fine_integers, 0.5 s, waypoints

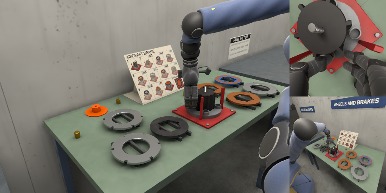R 389 -644 71, -2 -12 -99, -25 96 -11, 25, tips 0 -24 176, 15 24 178, -15 23 178. Base. Camera 236 286 513, 34 -85 -41, -93 -35 -4
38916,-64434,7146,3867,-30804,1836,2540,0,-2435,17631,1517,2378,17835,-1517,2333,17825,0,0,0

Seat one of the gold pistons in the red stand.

38764,-64187,9252,3846,-30732,1179,2231,0,-2306,17662,1517,2345,17825,-1517,2395,17820,-1,-1,-2
